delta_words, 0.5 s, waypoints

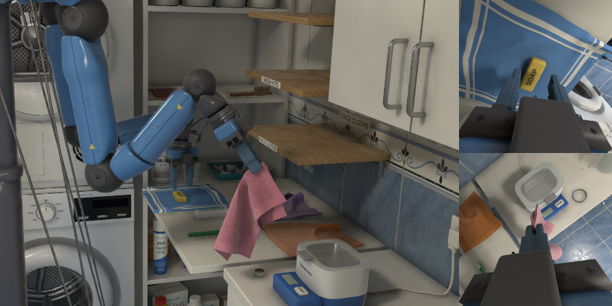R 73 384 1373, 59 80 -10, -16 0 -99, 4. L -136 616 1959, 1 100 -1, -85 0 -53, 47. Base. Camera 677, 1 25 97, 100 -3 0

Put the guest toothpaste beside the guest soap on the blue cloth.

R right 0 tipaway 0 close 2 L right 25 up 9 near 57 ccw 32 B500500500
